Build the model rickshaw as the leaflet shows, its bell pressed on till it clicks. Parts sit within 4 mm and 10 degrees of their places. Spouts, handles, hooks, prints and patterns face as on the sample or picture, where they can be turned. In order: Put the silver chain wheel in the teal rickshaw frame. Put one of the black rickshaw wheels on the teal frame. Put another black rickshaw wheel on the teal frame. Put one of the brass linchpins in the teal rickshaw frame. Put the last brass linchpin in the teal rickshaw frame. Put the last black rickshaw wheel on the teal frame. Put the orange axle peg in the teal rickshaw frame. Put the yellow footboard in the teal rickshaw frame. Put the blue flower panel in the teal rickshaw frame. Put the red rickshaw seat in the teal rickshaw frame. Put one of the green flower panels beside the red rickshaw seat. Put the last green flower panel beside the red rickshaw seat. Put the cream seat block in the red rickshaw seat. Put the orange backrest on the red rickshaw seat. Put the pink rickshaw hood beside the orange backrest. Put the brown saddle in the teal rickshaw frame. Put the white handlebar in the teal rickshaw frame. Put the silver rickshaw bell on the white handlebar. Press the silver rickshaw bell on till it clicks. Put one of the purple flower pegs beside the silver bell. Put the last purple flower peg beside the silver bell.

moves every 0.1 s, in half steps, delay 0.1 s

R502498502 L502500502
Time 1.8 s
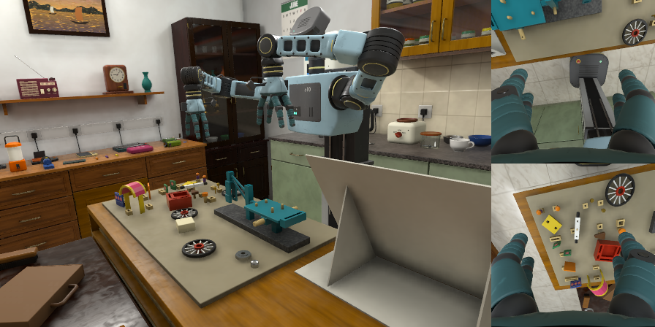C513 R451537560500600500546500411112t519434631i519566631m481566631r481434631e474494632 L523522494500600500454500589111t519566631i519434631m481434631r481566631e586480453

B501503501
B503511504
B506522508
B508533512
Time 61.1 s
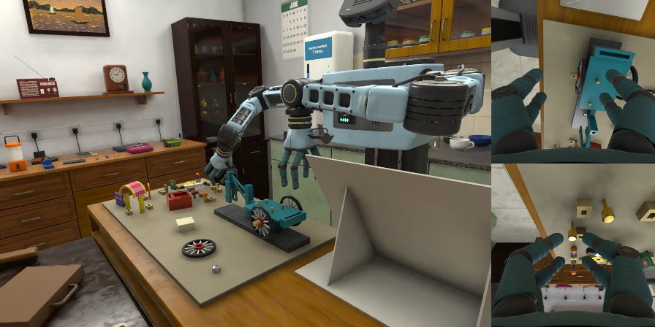C513 R466584555468585542421500438021t518481631i519519631m481519631r481481631e518507594 L537554449501600500432501426090t519554632i519448633m481448633r481552632e589509393

Rt500506500i500495500m500495500r500504500 L599426476496448493500r500507499e560438462
Rt500506500i500495500m500495500r500504500 L599428476496450493500e563436467
Rt500506500i500495500m500495500r500504500 L593432476496452493500e564436473
Rt500500499i500500499m500495500r500504500 L586438479497456495500i500499500m500499500e563444477
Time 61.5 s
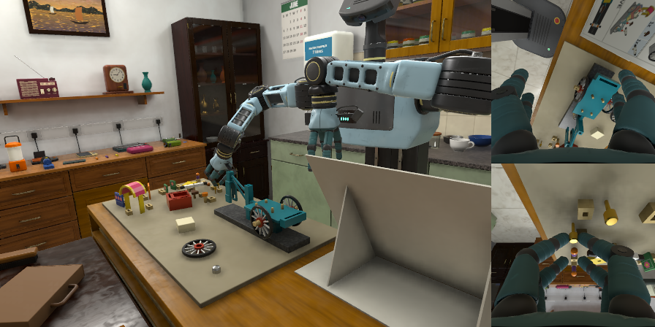C513 R466585555467585542421500438009t518489632i519514632m481513631r481486631e518507594 L553542445503600499455501410111t519566631i519435631m481435631r481566631e598500387

Rm500495500r500504500 L572448484499464494500e554458483
Ri500499499m500495500r500504500 L558460486499472496500
Rm500495500r500504500 L537474491499482496500
Ri500499500r500504500
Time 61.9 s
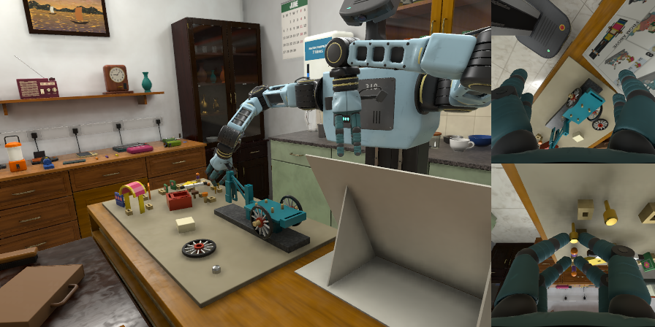C513 R466585555467585542421500438010t518488631i519514631m481508631r481491631e518507594 L565534442505600499476500403111t519566631i519434631m481434631r481566631e608492383

Rm500499500r500501500 L510494498
Rt500504498i500492497m500494497r500506497
Rt500508497i500486495m500488494r500512494
Rt500510496i500483493m500484492r500515492
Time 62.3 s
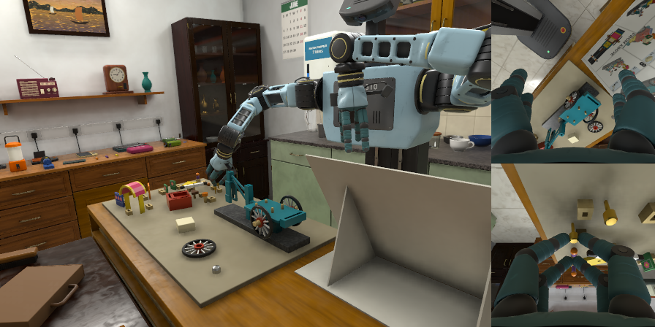C513 R466585555467585542421500438009t518488631i519514631m481506631r481492631e518507594 L567532441507600499480500402111t519566631i519434631m481434631r481566631e610491383

Ri500485493m500485492
Rt500510496
hold
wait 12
R505478497500498500500
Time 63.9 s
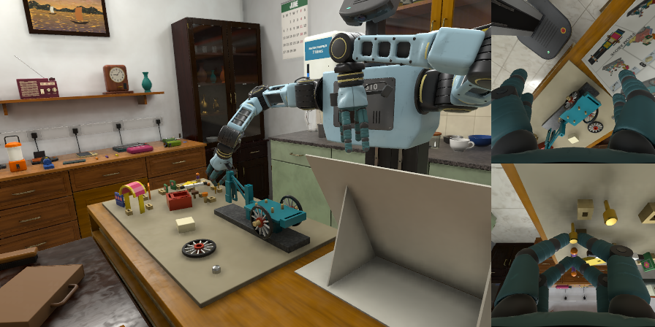C513 R466585555467585542421500438006t518490630i519512631m481504631r481493630e518507594 L567532441507600499480500402111t519566631i519434631m481434631r481566631e610491383

R509456492500496500500
R518432478497486496500
R525416462497476495500
R533406442494466491500e518502511
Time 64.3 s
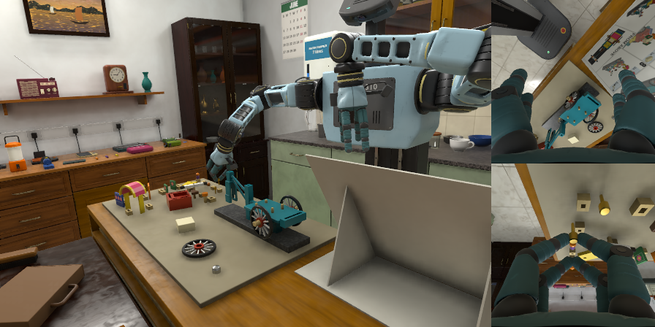C513 R468578553467586540424500435006t518490630i519512631m481504631r481493630e520507595 L567532441507600499480500402111t519566631i519434631m481434631r481566631e610491383

R534398426494460489500e505506503
R526394415494456489500
R514394407494454491500
R511400400495456493500
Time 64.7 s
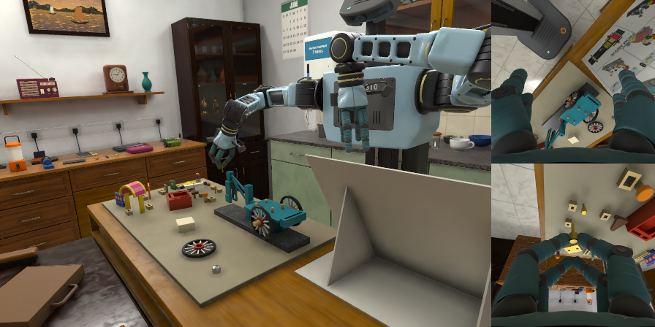C513 R472562541464589529440501420006t518490630i519512631m481504631r481493630e522507596 L567532441507600499480500402111t519566631i519434631m481434631r481566631e610491383

R516406393495456493500
R526422383495456495500
R535436377495458497500
R546456371495458497500
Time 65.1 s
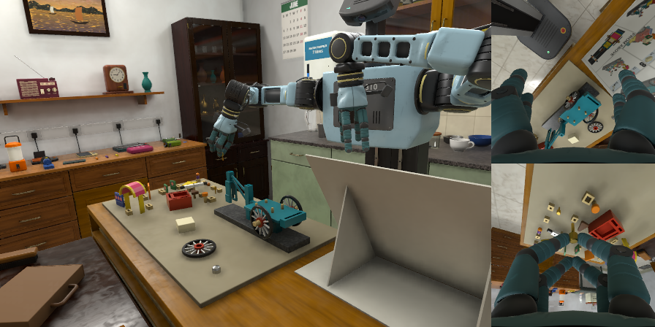C513 R474548524461591517461500408006t518490630i519512631m481504631r481493630e513505590 L567532441507600499480500402111t519566631i519434631m481434631r481566631e609491383

R551472368495460497500
R560486368496460499500
R566494369494460499500e440470402
R575498373494460501500
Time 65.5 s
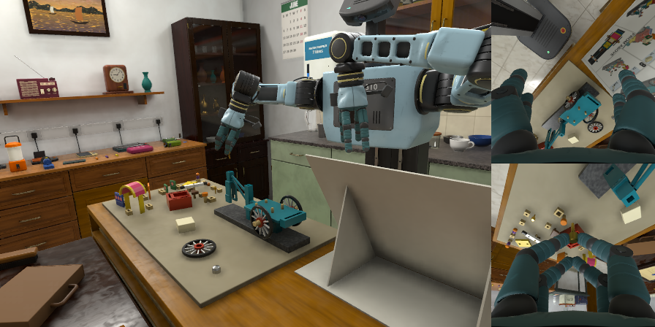C513 R482543503460591506482499402006t518490630i519512631m481504631r481493630e502502577 L567532441507600499480500402111t519566631i519434631m481434631r481566631e609491383

R582500378494460501500
R589502383495460503500
R594506386495458503500
R599514391495458505500
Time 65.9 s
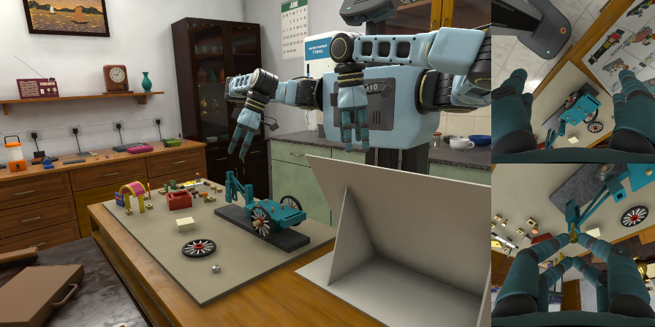C513 R494543483458591495504496400006t518490630i519512631m481504631r481493630e494497560 L567532441507600499480500402111t519566631i519434631m481434631r481566631e609491383

R602524396495456505500
R603538402493454507500
R602550408493454507500
R600560419494452509500
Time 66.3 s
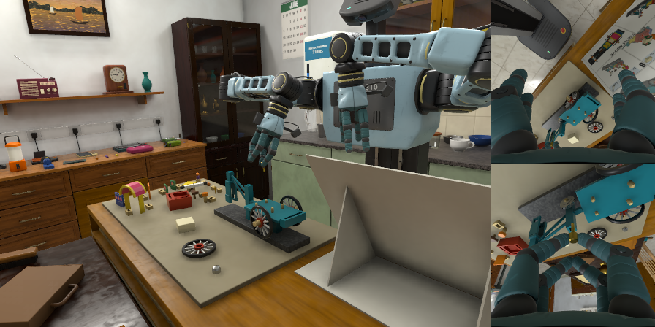C513 R509547466457589483528495404006t518490630i519512631m481504631r481493630e490496541 L567532441507600499480500402111t519566631i519434631m481434631r481566631e609491383

R596566430494452511500
R585568445494456511500
R573568457494460511500
R551562470496470509500
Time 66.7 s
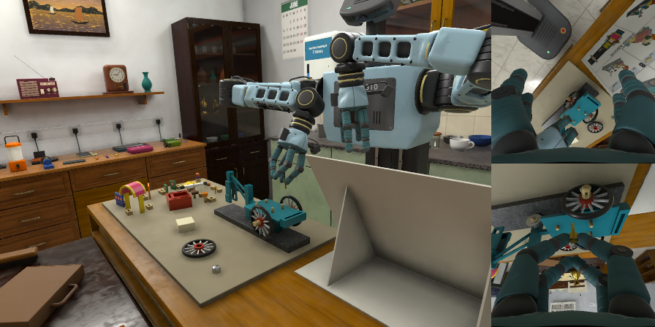C513 R524557455457585470551496414006t518490630i519512631m481504631r481493630e491499523 L567532441507600499480500402111t519566631i519434631m481434631r481566631e609491383

R531556482497480505500
R515538491
hold
R504506499498498500500
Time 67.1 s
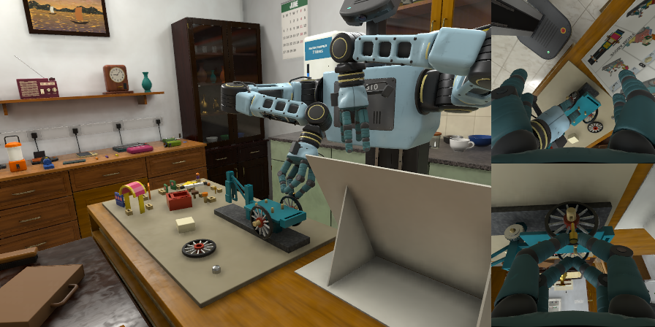C513 R529566451458584465560496420006t518490630i519512631m481504631r481493630e493503516 L567532441507600499480500402111t519566631i519434631m481434631r481566631e610491383

R502502502
hold
hold
R500500502
R499504504500498500500
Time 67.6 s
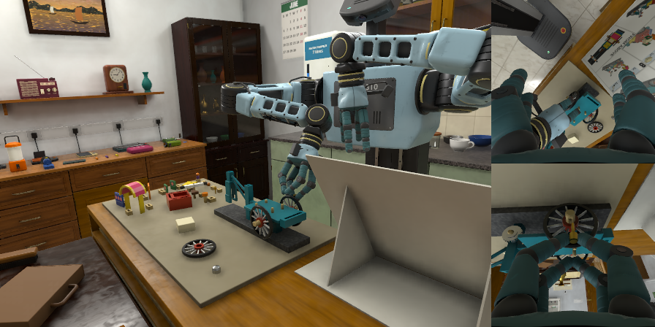C513 R529566451458583464560496420006t518490630i519512631m481504631r481493630e493504516 L567532441507600499480500402111t519566631i519434631m481434631r481566631e610491383

R499508504
R499510504
R501512504
R500512502
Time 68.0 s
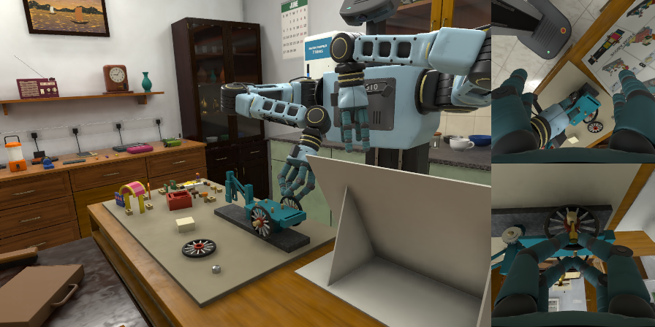C513 R528567451459583463561496421006t518490630i519512631m481504631r481493630e493504517 L567532441507600499480500402111t519566631i519434631m481434631r481566631e610491383

R502512502
R502512502
R502512502
R502512502
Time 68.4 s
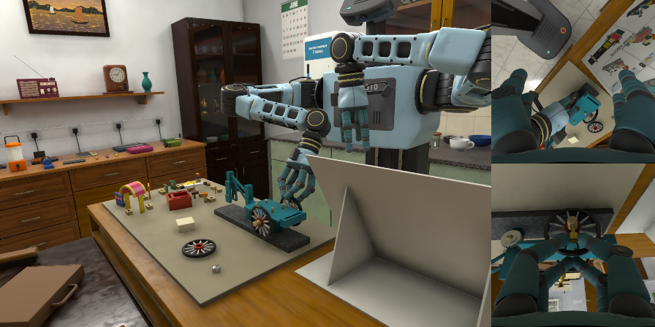C513 R528570451459583464561496421006t518490630i519512631m481504631r481493630e493505517 L567532441507600499480500402111t519566631i519434631m481434631r481566631e610491383

R500512502
R500512502
R500510502
hold
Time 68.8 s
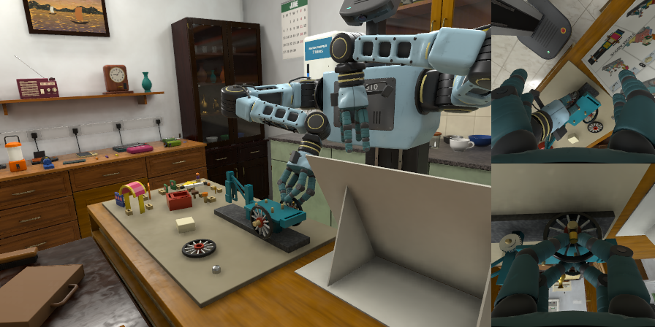C513 R528572451459583463561496421006t518490630i519512631m481504631r481493630e493506516 L567532441507600499480500402111t519566631i519434631m481434631r481566631e610491383

hold
hold
hold
hold
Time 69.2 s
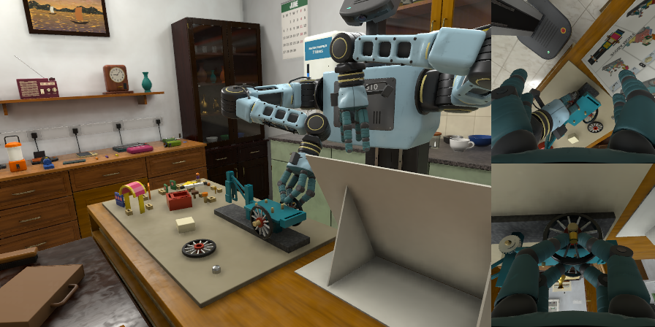C513 R528572451459583463561496421006t518490630i519512631m481504631r481493630e493507516 L567532441507600499480500402111t519566631i519434631m481434631r481566631e610491383

hold
R501500504
hold
hold
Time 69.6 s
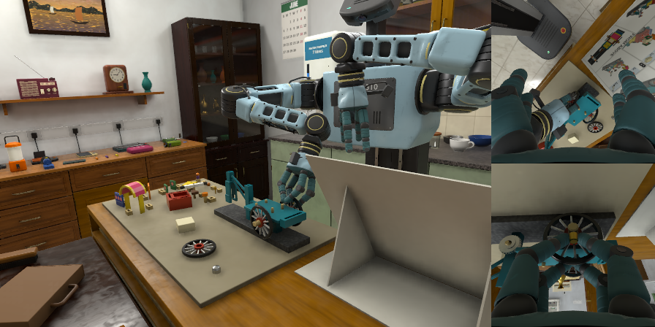C513 R528572451459583464561496421006t518490630i519512631m481504631r481493630e493507516 L567532441507600499480500402111t519566631i519434631m481434631r481566631e610491383

hold
hold
hold
hold
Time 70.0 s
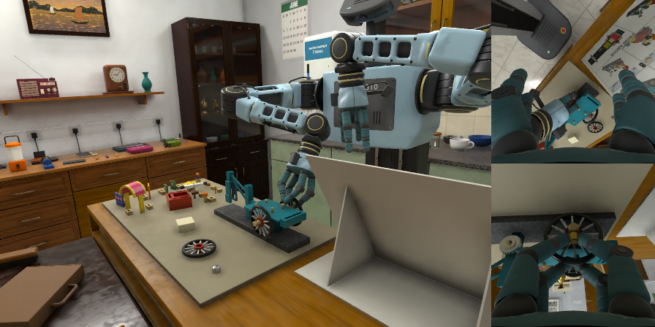C513 R528572452459583464561496421006t518490630i519512631m481504631r481493630e493507516 L567532441507600499480500402111t519566631i519434631m481434631r481566631e610491383

hold
hold
Rt500506498i500489496m500490495r500510496
Rt500502500i500497499m500497499r500503499
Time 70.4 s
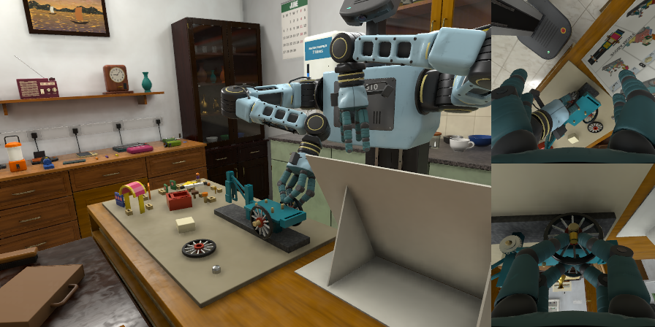C513 R528572452459583464561496421006t518490630i519512631m481504631r481493630e493507516 L567532441507600499480500402111t519566631i519434631m481434631r481566631e610491383

R502498502t500499500i500501500m500501500r500499500
Rt500497500i500503500m500503500r500497500
Rt500495500i500505500m500506500r500494500
Rt500493500i500506500m500510500r500492500
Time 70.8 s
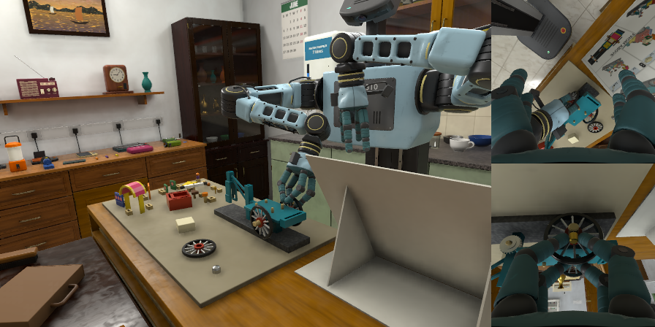C513 R528572452459583464561496421011t518487631i519514631m481507631r481491631e493507516 L567532441507600499480500402111t519566631i519434631m481434631r481566631e610491383

Rt500496500i500503500m500509500
Rt500499500i500501500m500507500r500495500
Ri500499500
hold
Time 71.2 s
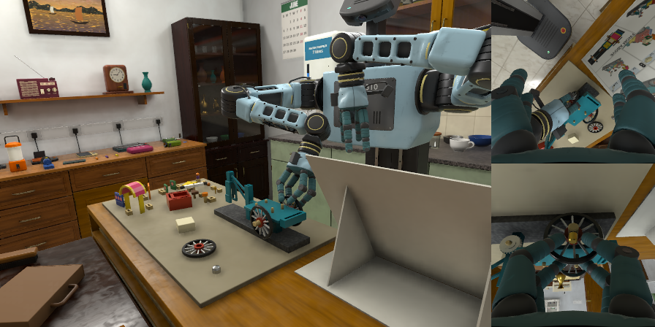C513 R528572452459583464561496421020t518483631i519518631m481516631r481484631e493507516 L567532441507600499480500402111t519566631i519434631m481434631r481566631e610491383

hold
R505478503
R505458507500502498500t500497500i500502500m500503500r500497500
R496442511498516490500
R481436516496530480500
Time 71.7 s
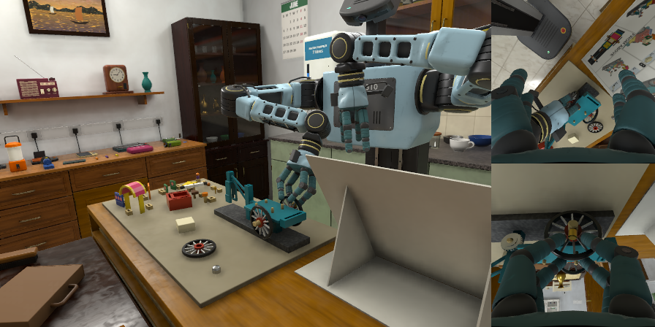C513 R529570452459584464561496421019t518483631i519518631m481518631r481482631e493505517 L567532441507600499480500402111t519566631i519434631m481434631r481566631e610491383

R458436527497546472500
R442434538496556468500
R426434557495566464500
R417434576495572464500
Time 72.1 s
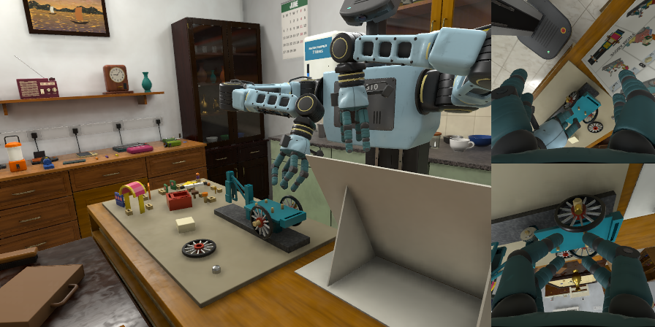C513 R524559455463588470542487410023t518480631i519519631m481520631r481480631e490502525 L567532441507600499480500402111t519566631i519434631m481434631r481566631e610491383

R414442592497576466500
R415452605500578467500
R420466614502578471500
R424480621503578473500
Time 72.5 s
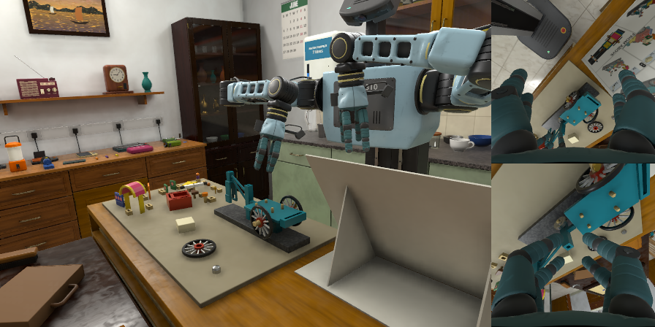C513 R510550469472594482500481402023t518480631i519520631m481520631r481480631e490500546 L567532441507600499480500402111t519566631i519434631m481434631r481566631e610491383

R433492627506578476500
R440500632508578478500
R447504635510580480500
R449506634511582482500
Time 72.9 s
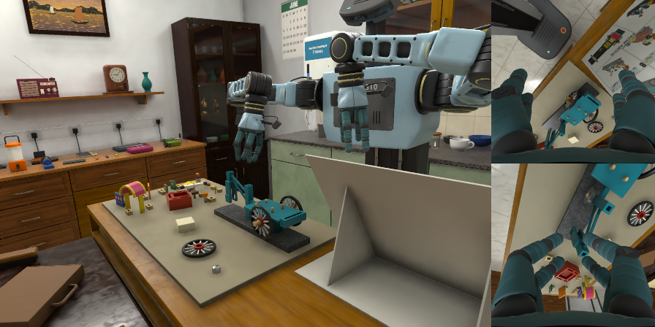C513 R499548489481598494456485411023t518480631i519520631m481520631r481480631e496502567 L567532441507600499480500402111t519566631i519434631m481434631r481566631e610491383

R442510630513584483500
R433514623518586486500
R427526614520586488500
R426540608523588491500
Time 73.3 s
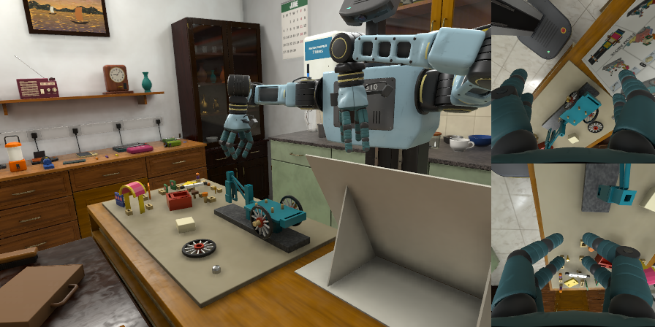C513 R489549510491599506420496440023t518480631i519520631m481520631r481480631e505503582 L567532441507600499480500402111t519566631i519434631m481434631r481566631e610491383

R428558602526588495500
R432572597526586499500
R438580590529582500500
R445582582529576504500
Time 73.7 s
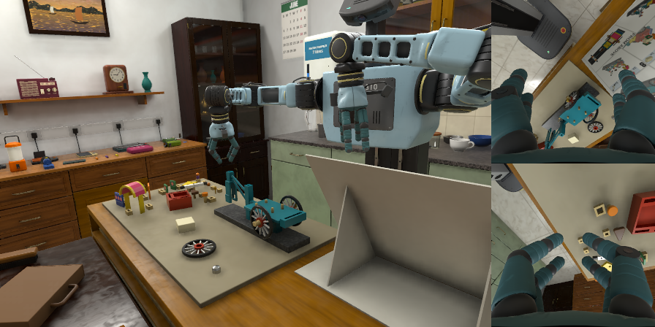C513 R478557527503598519401506484023t518480631i519520631m481520631r481480631e508505585 L567532441507600499480500402111t519566631i519434631m481434631r481566631e610491383

R453580572528568507500
R461574561526560507500
R474566546520544506500
R486558531515530505500
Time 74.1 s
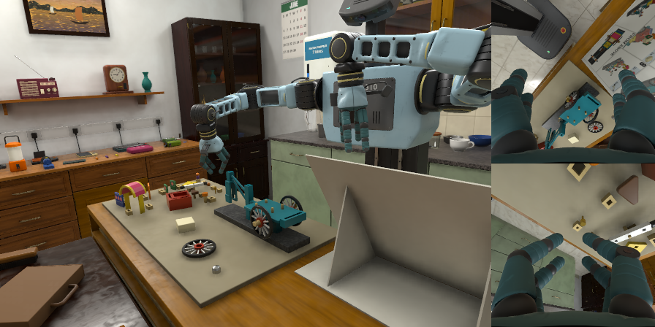C513 R469569539512594531403504525023t518480631i519520631m481520631r481480631e507506584 L567532441507600499480500402111t519566631i519434631m481434631r481566631e610491383

R495540517
hold
hold
hold
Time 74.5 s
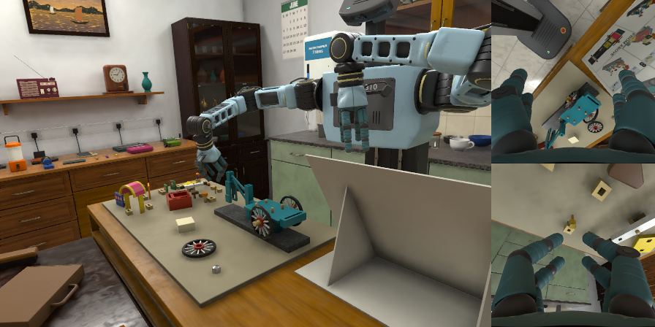C513 R467577543515593535407500537023t518480631i519520631m481520631r481480631e506508582 L567532441507600499480500402111t519566631i519434631m481434631r481566631e610491383

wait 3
R504498499
R504496497
hold
hold
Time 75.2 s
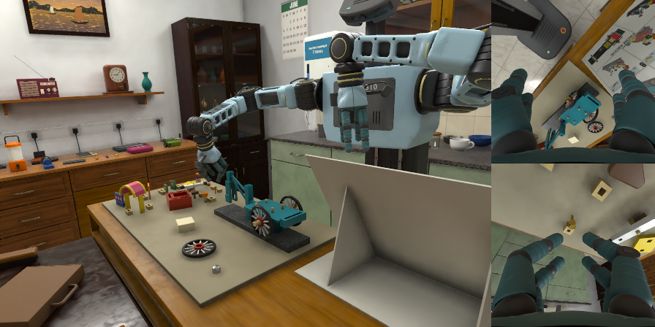C513 R467577543514593535407500537023t518480631i519520631m481520631r481480631e506508582 L567532441507600499480500402111t519566631i519434631m481434631r481566631e610491383

hold
R504514501498502500500
R507528503
R507538505
R507538507
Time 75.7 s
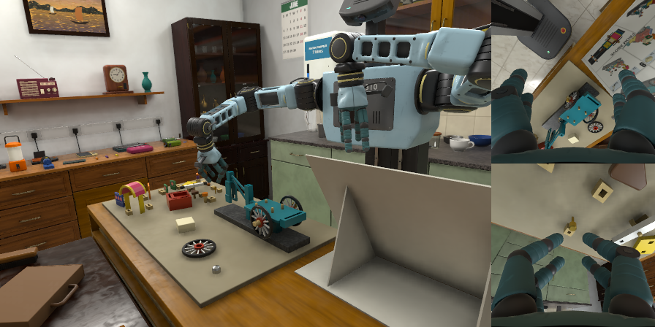C513 R467579543514593535407500538023t518480631i519520631m481520631r481480631e506508582 L567532441507600499480500402111t519566631i519434631m481434631r481566631e610491383

R505532505
R505524505
hold
hold
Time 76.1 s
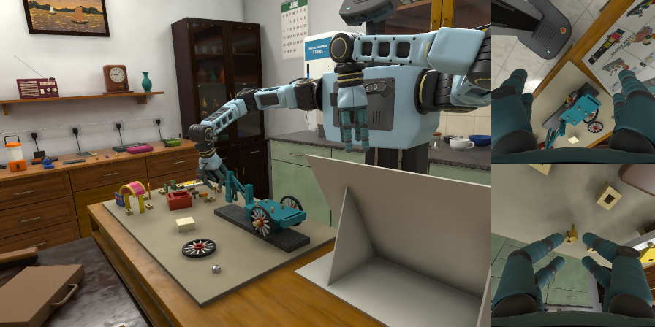C513 R468585544514593534408500538023t518480631i519520631m481520631r481480631e505509582 L567532441507600499480500402111t519566631i519434631m481434631r481566631e610491383

hold
Rt500504500i500495500m500495500r500505500
hold
Rt500504500i500495500m500495500
Rt500504500i500495500m500495500r500505500
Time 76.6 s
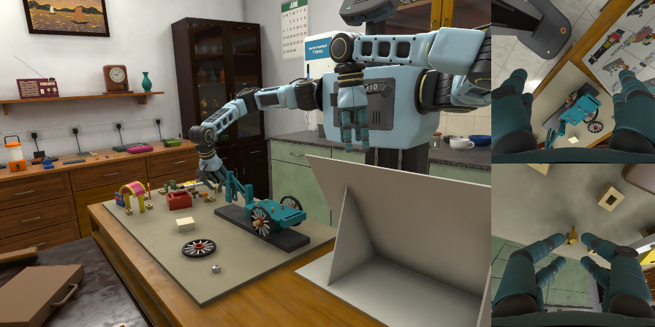C513 R468586544514593534408500538018t518483631i519517631m481517631r481483631e505509582 L567532441507600499480500402111t519566631i519434631m481434631r481566631e610491383

Rt500504500i500495500m500495500r500505500
Rt500504500i500495500m500495500r500505500
Rt500504500i500495500m500495500r500505500
Rt500499500i500500499m500495500r500505500
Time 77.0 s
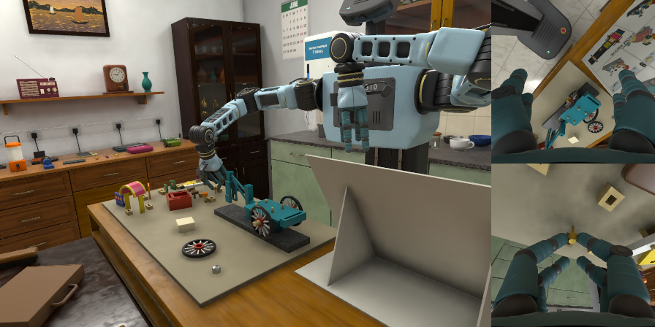C513 R468586544514593534408500538009t518487631i519512631m481512631r481488631e505509582 L567532441507600499480500402111t519566631i519434631m481434631r481566631e610491383

Ri500500499m500495500r500505500
Rm500495500r500505500
Rt500504499i500494498m500497498r500503498
Rt500508497i500488495m500492495r500508495
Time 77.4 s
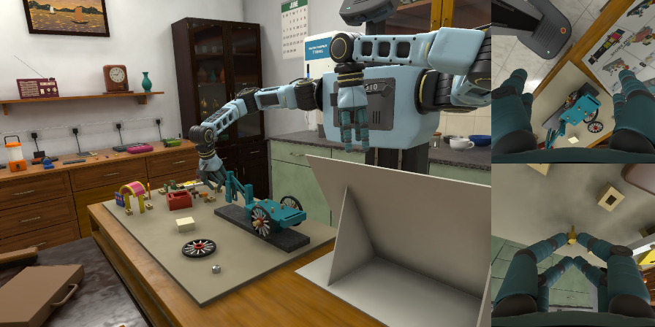C513 R468586544514593534408500538011t518486631i519513631m481507631r481493631e505509582 L567532441507600499480500402111t519566631i519434631m481434631r481566631e610491383

Rt500512496i500483493m500486492r500514492
Rt500511496i500483493
hold
hold
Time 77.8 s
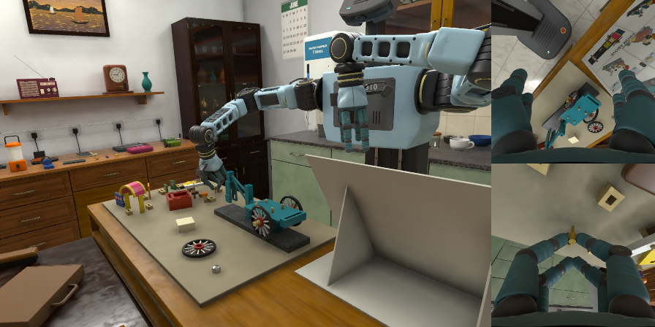C513 R468586544514593534408500538006t518488631i519511631m481506630r481494630e505509582 L567532441507600499480500402111t519566631i519434631m481434631r481566631e610491383

R503480495
R502460487
R497444464500504502500
R492440438500508500500
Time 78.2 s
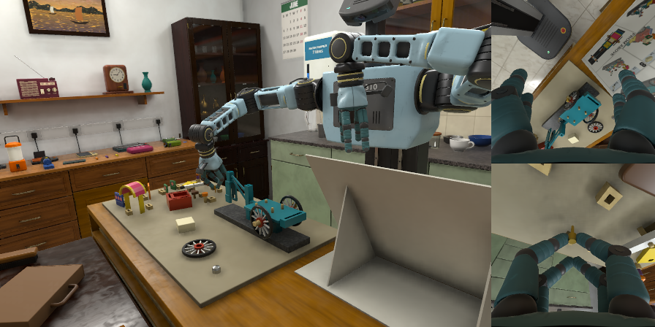C513 R468583544514593534408500538006t518488631i519510631m481506630r481494630e506509582 L567532441507600499480500402111t519566631i519434631m481434631r481566631e610491383

R486438411500512500500
R483438391500516500500
R482440379500516500500
R485440374498516500500
